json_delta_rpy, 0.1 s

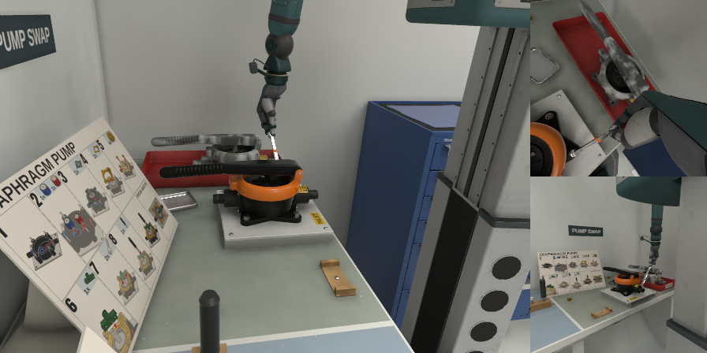R 407 -226 176, -21 53 -82, 34 -75 -57, 0, tips 15 44 122, 18 52 124, 7 45 63. Base. Camera 455 800 478, -3 -92 -39, -100 2 4

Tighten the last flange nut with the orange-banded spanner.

{"arm": {"position": {"x": -10.8, "y": -1.1, "z": 0.1}, "rotation": {"roll": -0.2, "pitch": -0.3, "yaw": -4.6}}}
